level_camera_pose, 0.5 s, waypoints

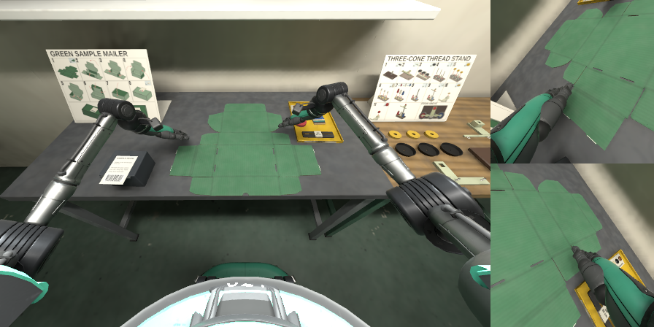R 207 464 477, 11 97 -22, -43 25 87, 28, tips 56 104 74, 27 141 100, 4 153 102, -17 142 101, -40 121 88. L -281 463 399, -5 97 -25, -39 -25 -89, 29, tips 55 -103 75, 26 -141 100, 5 -154 102, -18 -145 98, -39 -121 88. Base. Head 0 47. Camera 1305, 0 80 60, 100 0 0
R552616369511597478457525587028t500500500i500500500m500500500r500500500l500500500 L430616350495597475461475411029t500500500i500500500m500500500r500500500l500500500 B500500500 E500500

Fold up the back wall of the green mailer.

R552623371510597478458524587028t501500500i500502497r500503496l500502498 L430623351495597475461475411029i501498497l500501500
